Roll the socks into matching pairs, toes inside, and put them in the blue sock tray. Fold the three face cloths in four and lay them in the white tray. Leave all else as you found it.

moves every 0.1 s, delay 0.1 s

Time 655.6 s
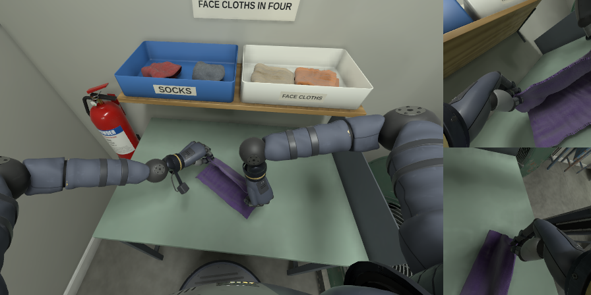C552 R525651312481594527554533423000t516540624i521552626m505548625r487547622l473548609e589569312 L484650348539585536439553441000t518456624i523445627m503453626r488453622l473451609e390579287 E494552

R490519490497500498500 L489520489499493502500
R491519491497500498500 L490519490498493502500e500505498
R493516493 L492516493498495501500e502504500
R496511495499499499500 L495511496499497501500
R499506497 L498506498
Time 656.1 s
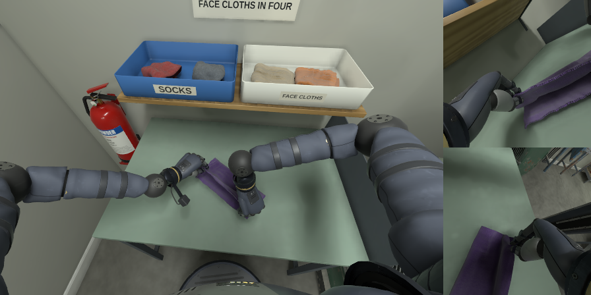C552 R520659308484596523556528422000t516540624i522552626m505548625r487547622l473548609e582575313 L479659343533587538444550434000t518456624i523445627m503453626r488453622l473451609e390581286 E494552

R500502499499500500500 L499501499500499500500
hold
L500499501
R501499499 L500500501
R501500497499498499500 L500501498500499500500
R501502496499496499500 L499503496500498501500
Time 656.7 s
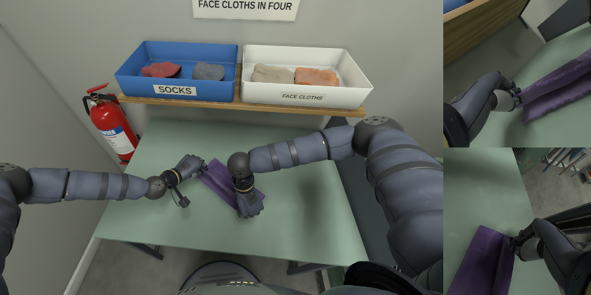C552 R520660307484596522556527422000t516540624i522552626m505548625r487547622l473548609e582576313 L479659343532587538445550433000t518456624i523445627m503453626r488453622l473451609e390582286 E494552

R500505494498494498500 L498506494499497501500
R499506494497492498500 L498508495499497500500
R499507496497492497500 L498509497499497500500
R499508498496493496500 L497509499499498501500
R498509501496494496500 L497509501499498501500
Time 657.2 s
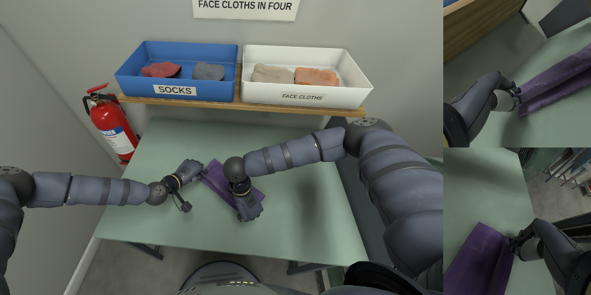C552 R519663305486598515567521429000t516540624i522552626m505548625r487547622l473548609e577578315 L478663341529588538447548430000t518456624i523445627m503453625r488453622l473451609e391584285 E494552

R497510503496495496500 L497510503
R497508503497496496500 L497508504
R497505502497498498500 L497505503500499501500e503500503
R499502501498499499500e494499502 L498502502
hold
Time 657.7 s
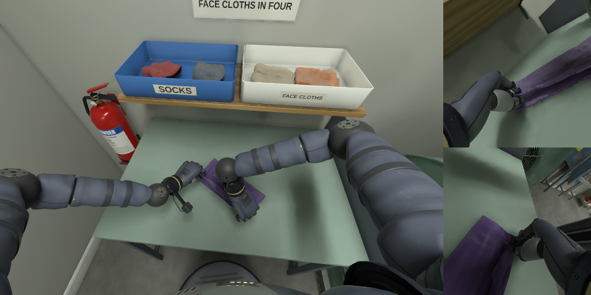C552 R518667306489599509572514432000t516540624i522552626m505548625r487547622l473548609e571580315 L477667342527588538448547428000t518456624i523445627m503453625r488453622l473451609e392585286 E494552

R501500500 L500500501
hold
R501500500t504536480i497478489m500490494l500501500 L500500501499500500500t502464480i496524489m502510494
R502500500499500498500t502526488i498486494m500497497r500505501l499505500 L500499502494500504500t501476487i497515493m502503496r499494500l499495501
R502499500498500497500t500503497i499503499m498510500r500511500l498515501 L500499502488500509500t498500497i498496499m500490499r499487501l498487501
R503499499497500497500t498487500i499513500m498513499r499519500l498519500 L501499502485500511500t496518500i499486500m499484500r500479500l499478501
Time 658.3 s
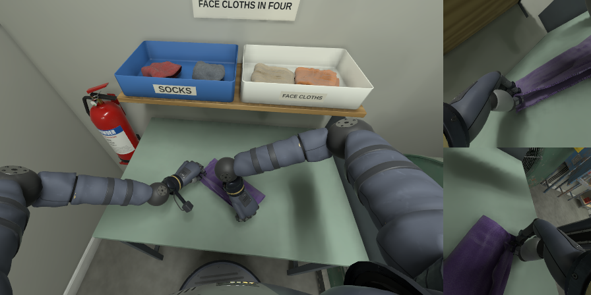C552 R518667306491599509572513432000t517540624i522553626m506549625r487549622l472551609e570580316 L477667342524591533447541426000t519456624i522444627m505451626r487450622l472449610e394580290 E494552

R503499498497500497500t498484501i500516500m499518501r500514500l500514500 L500499501486500511500t496522501i499485499m500479501r500482500l501483500e517468523
R502500498497500497500t499483500i500515498m500515500r501509499l501507499 L499499499488500509500t496523501i499489498m500484500r501489499l501490499e514477516
R501499498498500497500t500493500i500506499m500508500r501505500l502505499 L500499497490500507500t499509501i499496499m500492500l501496499
R502499498498500498500t500499500i500500499m500502500r500504500 L499499498492500505500t500501500i500501500m500498500e511485510
R502500498498500499500 L499499499494500504500m500501500
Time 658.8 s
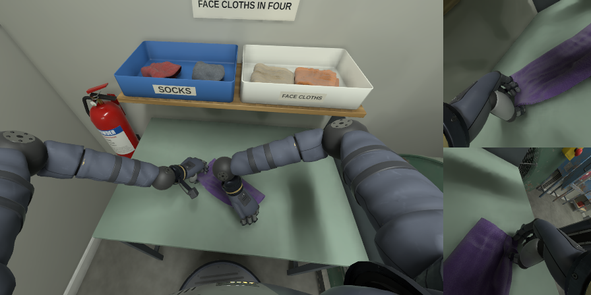C552 R519667305496600503572505431031t515524624i521570625m504569625r488568622l473570609e568580316 L476667341508599511442513419034t514478624i521429625m504430625r488430621l472429609e402568299 E494552

R503500498499500499500 L499500498495500504500e506491505
R502500498499500498500 L499500498496501503500
R502499499 L499500498497500502500
R501499499499500499500 L498500498498500502500e501498501
R501500499499500499500 Le500501500
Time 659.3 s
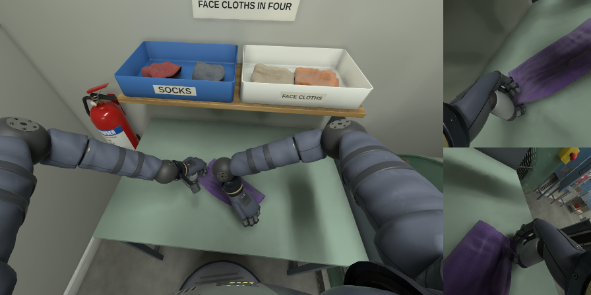C552 R520667304499600501572502431029t515525624i521568625m504569625r487569622l473571609e568581316 L475668339503600504442505419031t515476624i521431626m504431625r488430621l472428609e404565301 E494552

R500499500499500499500
R500496500499500499500 L500496499
R500492500 L499492498e495496498
R500487500 L498486498e489494495
R500484500 L498484498e488495494
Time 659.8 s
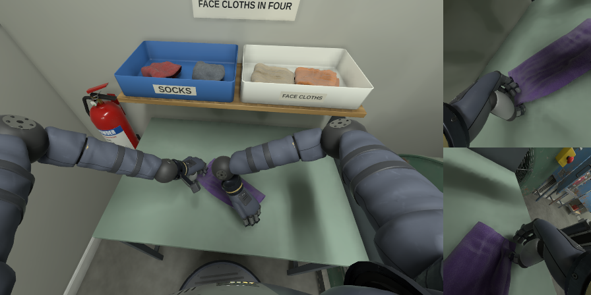C552 R521663304500600500573500431028t515525624i521568625m504569625r487569622l473571609e568579316 L474664339503600504442504419031t515476624i521431626m504431625r488430621l472428609e401563299 E494552

R500489499 L499489498
R500496500
hold
hold
R499498500501504500500t500499500i500501500m500501500r500501500l500501500 L498498499t500504500i500495500m500495500r500495500l500495500
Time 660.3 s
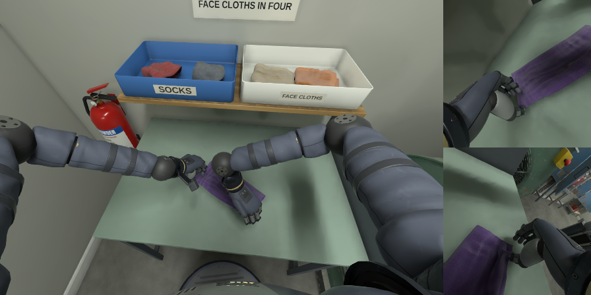C552 R521661304500600500572500431028t515525624i521568625m504569625r487569622l473571609e569578317 L474662338503600504442504419031t515476624i521431626m504431625r488430621l472428609e400562299 E494552

R499496499502509501500 L495496499501501499500t500505500
R500495499502514501500 L493494498502502498500
R501494500502517501500 L491493497502502498500
R500494501503518501500 L490492497502502498500
R500494501503518501500 L490493498503502498500
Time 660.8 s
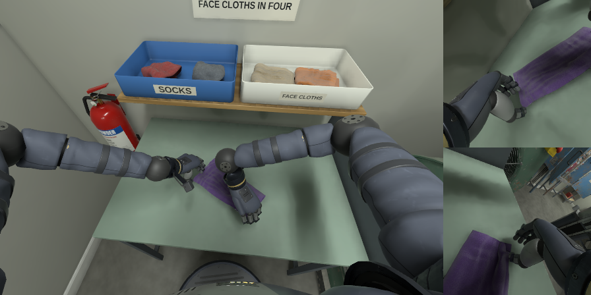C552 R520658304499600504556504417030t515524624i521569625m504569625r487570622l473572609e575577315 L471659337505600506440508421040t515481624i521426626m504426625r488425621l472423609e394562295 E494552

R500494500503518501500 L489493498503502498500
R500494501503519501500e515494497 L489494497502502498500
R500495501503519501500 L489493497502501498500
R499495501504518501500 L490494497502502498500
R499496501503518501500 L489495497502502498500
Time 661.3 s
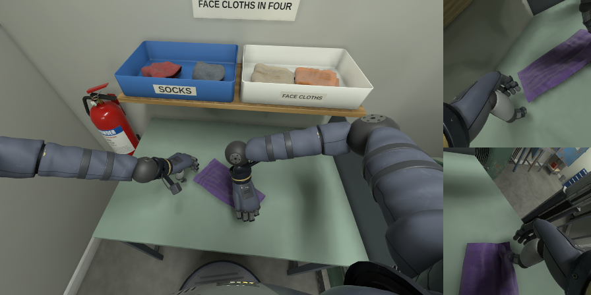C552 R520655305500599510524510404030t515524624i521569625m504569625r487570622l473572609e583575313 L465655336509599510438514423040t515481624i521426626m504426625r488425621l472423609e386562288 E494552

R500496501503518501500 L489495498502502498500
R500496501503518501500 L489495497503502498500
R499497501503519502500 L489495497503502498500
R499498501503519502500 L488495497502502498500
R500498502502518501500 L488495497502502498500
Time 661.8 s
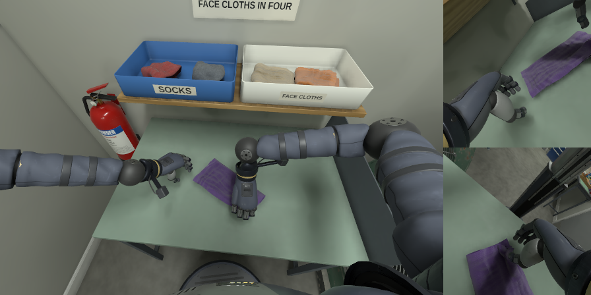C552 R520653306502599515490516402030t515524624i521569625m504569625r487570622l473572609e591575310 L459653335513598515435519426040t515481624i521426626m504426625r488425621l472423609e379562281 E494552

R500498502500518501500 L488496497502502498500
R499499503499518501500e512498494 L488497497502502498500
R499499503499518501500 L488496498502501498500
R499499503499519501500 L487496498502501497500
R500499503499519501500 L486496497502502497500
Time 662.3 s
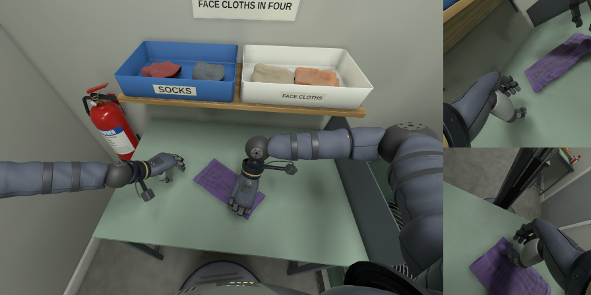C552 R520653307506599514454515412030t515524624i521569625m504569625r487570622l473572609e596575306 L453650334518597518434525429040t515481624i521426626m504426625r488425621l472423609e373564273 E494552

R500498504499518501500 L486497496502502498500
R499499504499518502500 L487497497502502498500
R499500503499519502500 L487497497503502498500
R500499503499519501500e509497494 L486497497503502498500
R500498504499518501500 L487497497502502498500
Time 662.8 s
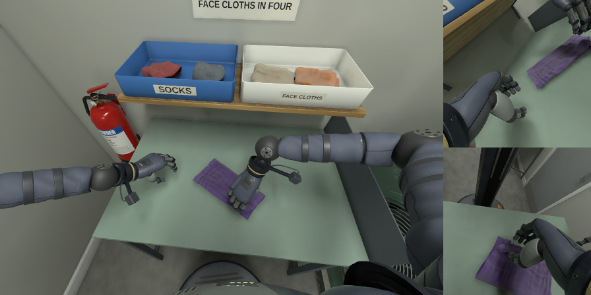C552 R519652309508599509429512430030t515524624i521569625m504569625r487570622l473572609e602575302 L446649332522595521432531433040t515481624i521426626m504426625r488425621l472423609e368566263 E494552

R499499504499518501500 L488497497502502497500
R499500504498519501500 L489498497502502497500
R499500504499519501500 L489499497502501498500
R499500504499518502500 L490498497502501498500
R500500503499518502500 L491498497502502498500
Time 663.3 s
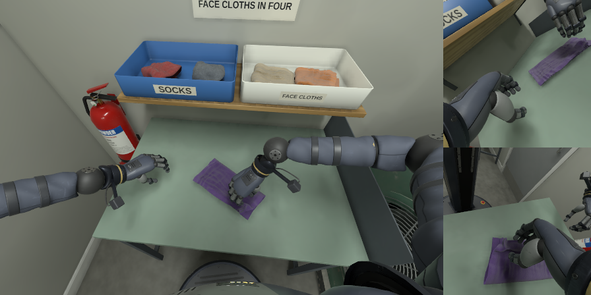C552 R519652311509600504410510458030t515524624i521569625m504569625r487570622l473572609e607575299 L440647331527593524432536436040t515481624i521426626m504426625r488425621l472423609e365568255 E494552

R500500503500518502500 L491499498
R500500503501519502500 L492499498501501498500
R500501503500519503500 L492498498502501498500
R500502503500518503500 L492499497
R499502502501518503500e507501492 L493499498501501499500
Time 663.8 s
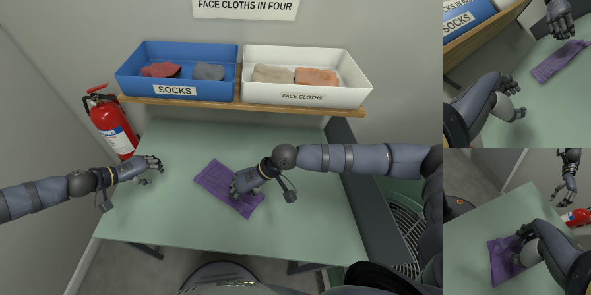C552 R519652313505600501400505494030t515524624i521569625m504569625r487570622l473572609e611576294 L435646329530592526431540439040t515481624i521426626m504426625r488425621l472423609e364570250 E494552

R499502503501519503500 L493500498501501498500
R500502503500519503500 L493500498501501498500
R500503503500518503500 L494499498501501498500
R500503502501518502500 L495498498502501499500e499504492
R500504502501519502500 L495499498502501499500e499504492
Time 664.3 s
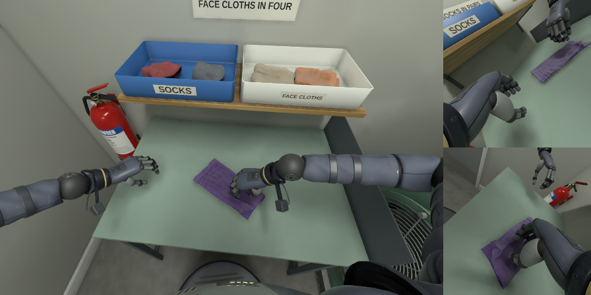C552 R518654314500600502404500528030t515524624i521569625m504569625r487570622l473572609e615580288 L432646328533590528431543442040t515481624i521426626m504426625r488425621l472423609e363571246 E494552

R500504503500519503500 L495500498501501498500e500505494
R499504503500518503500 L494500499501501498500
R499504503501518502500 L496500498
R499503502501515502500 L497500498501501499500
R500502502501510502500
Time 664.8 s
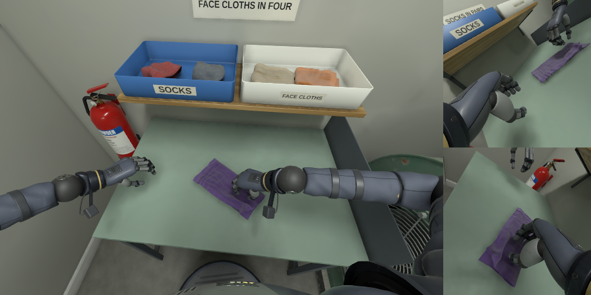C552 R518656316497600503417496556030t515524624i521569625m504570625r487570622l473572609e615588282 L430646328536589529432546443040t515481624i521426626m504426625r488425621l472423609e363573243 E494552

R500501501500505501500
hold
R500500500
hold
R500500499500501500500t500497500i500503500m500503500r500503500l500503500
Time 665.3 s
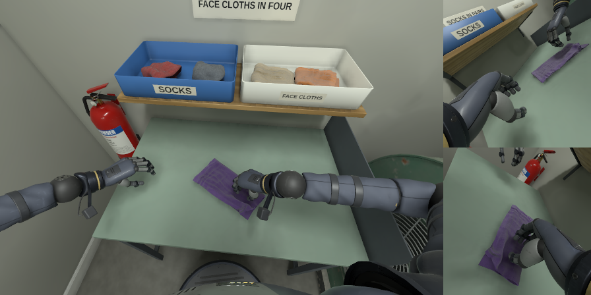C552 R518656316496600503421495561030t515524624i521569625m504569625r487570622l473572609e615589281 L430646327536588529431547444040t515481624i521426626m504426625r488425621l472423609e363573243 E494552

R498502495500503499500
R496505490499506499500
R494508487499511499500
R493511486498514498500
R494512489498515498500
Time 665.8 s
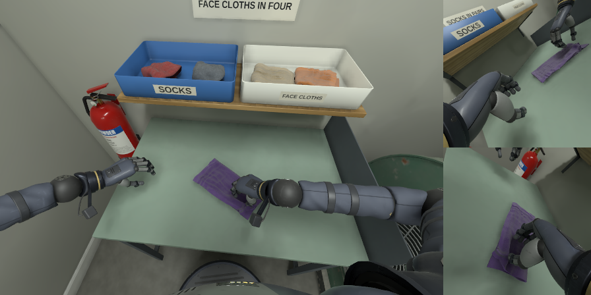C552 R515660311498600501433498574036t515522624i521572625m504572625r487573622l473575609e612596278 L430646327536588529431547444040t515481624i521426626m504426625r488425621l472423609e363573243 E494552

R496514493499513498500
R499516497499508499500
R500517499e495506499
R500514501499501499500
R500510501499500499500
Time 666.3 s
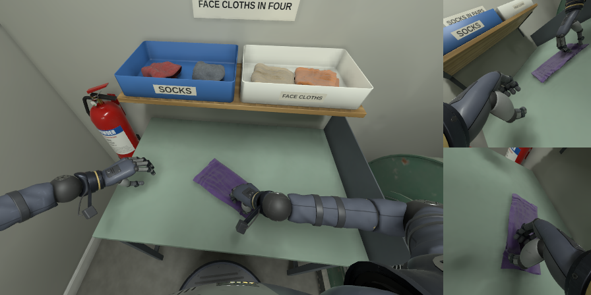C552 R515667309500600499441501581036t515522624i521572625m504572625r487573622l473575609e608603277 L430646327536588529431547444040t515481624i521426626m504426625r488425621l472423609e363573243 E494552

R500505500499500499500
hold
hold
R501501498t501495500i500504501m500504500r500504500l500504500
R502501497t501486500i500514501m500514500r500512500l500509501
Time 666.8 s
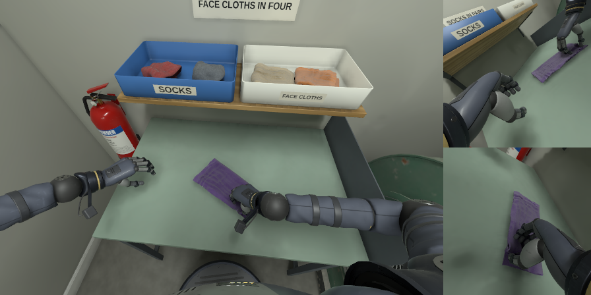C552 R515669309501600499441502581040t515519624i521574625m504575625r487575622l473577609e607603277 L430646327536588529431547444040t515481624i521426626m504426625r488425621l472423609e363573243 E494552

R503501497t500486500i500516500m499515500
R502500497t500492500i499514499m499514499
R502501497i499508499l500504500
R502501498
R502500498t500501500i500501500
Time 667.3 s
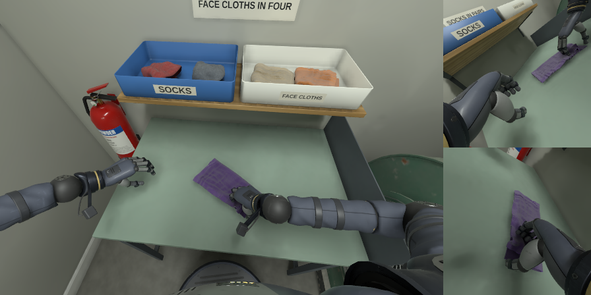C552 R516669308501600499441502581067t515509624i520591625m503590624r487585622l472587610e609603276 L430646327536588529431547444040t515481624i521426626m504426625r488425621l472423609e363573243 E494552

R502500497i500499500m501499501
Ri500497500m501498501
Ri501496500m501496501
R500497500i501496500m500496501
R500493500i501496500m500496501
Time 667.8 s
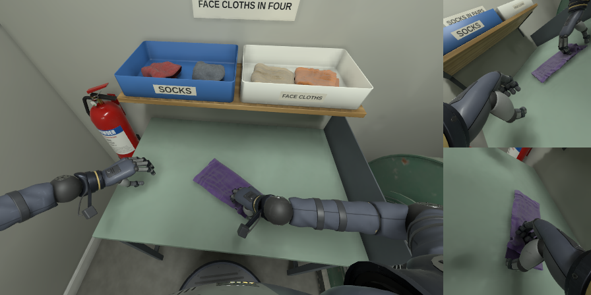C552 R516668307501600499441502581062t515509624i521587625m504587625r487585622l472587610e609602275 L430646327536588529431547444040t515481624i521426626m504426625r488425621l472423609e363573243 E494552

R500487500m500496500
R500483500m500498500
R500488500
hold
hold
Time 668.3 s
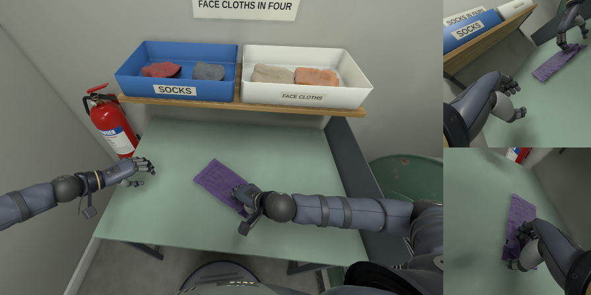C552 R516663307501600498441502581060t515509624i522585625m504585626r487585622l472587610e610601276 L430646327536588529431547444040t515481624i521426626m504426625r488425621l472423609e363573243 E494552

hold
R497500501t500505500i499494501m500495500r500495500l500497500
R494500502
R492500503m500495500r500495500l500497499
R491500503499500499500t500504500i500496500m500495500r500496500l500497499
R492501502t500502500m500499500l500495500
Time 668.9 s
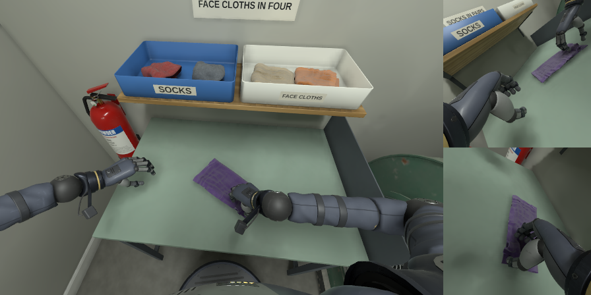C552 R513663308502600498441503581048t515515624i521578626m504578626r487578622l473582609e607603278 L430646327536588529431547444040t515481624i521426626m504426625r488425621l472423609e363573243 E494552

R495503502t500512499i500493499m500496499
R497507501t500502500i500498500m500498500l500498500
R499510501501500501500t500510498i500494499m500496499
R500511501t500496500i500503500m500501500
R499510501502500501500m500501500
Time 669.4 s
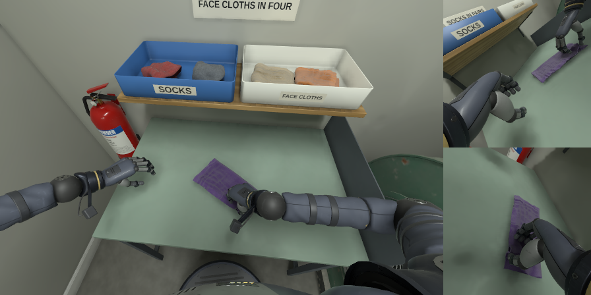C552 R512667309501600498441502581035t515523623i521572625m504575625r487577622l472579609e605605278 L430646327536588529431547444040t515481624i521426626m504426625r488425621l472423609e363573243 E494552

R498507501
R499505501501500501500
hold
hold
hold
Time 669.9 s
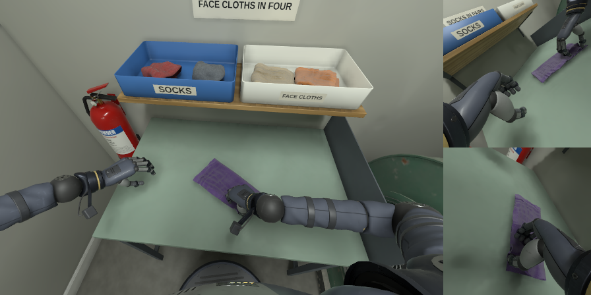C552 R511669309500600500441500581043t515518624i521576625m504576625r487577622l472579609e605606277 L430646327536588529431547444040t515481624i521426626m504426625r488425621l472423609e363573243 E494552

hold
R501501499t500491500i501510500m500510500r500508500l500508500
R502500498t500487500i501517500m499517500r500513500l500512500
R502500497t500488500i501518499m499518499
R502501497i500513499m499513499e501497502
R502501498m500507499l500501500e502497502
R502500498m500503500
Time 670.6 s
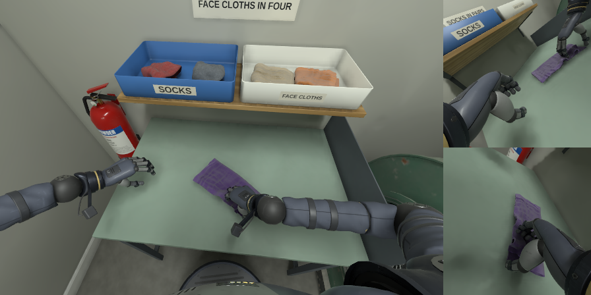C552 R512669308500600500441500581075t515505624i521595625m503595624r487590622l472591609e606605277 L430646327536588529431547444040t515481624i521426626m504426625r488425621l472423609e363573243 E494552

R502500497i500499500m500500501
R502500497i500497500m500498501
R502500498i500496501m501496501
Ri500495501m501496501
R500496499499500499500i500495501m500495500
